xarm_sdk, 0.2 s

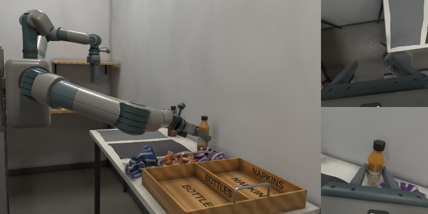R 816 -264 77, 88 20 -43, 22 -97 0, 54. L 424 428 280, 0 0 -100, 0 -100 0, 128. Base. Camera 32 -1506 445, 40 90 -16, 92 -40 4
right.set_servo_cartesian([815.9, -263.7, 77.0, -179.7, -64.8, 12.7])
right.set_gripper_position(361)
left.set_servo_cartesian([423.8, 428.3, 280.2, 180.0, 0.1, 0.0])
left.set_gripper_position(850)
base.move(0.0, 0.0, 0.0)

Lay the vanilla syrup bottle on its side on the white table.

right.set_servo_cartesian([806.5, -257.5, 106.6, -179.8, -65.0, 12.9])
right.set_gripper_position(332)
left.set_servo_cartesian([423.2, 428.4, 280.5, 180.0, 0.0, 0.0])
base.move(0.1, -0.1, 0.0)
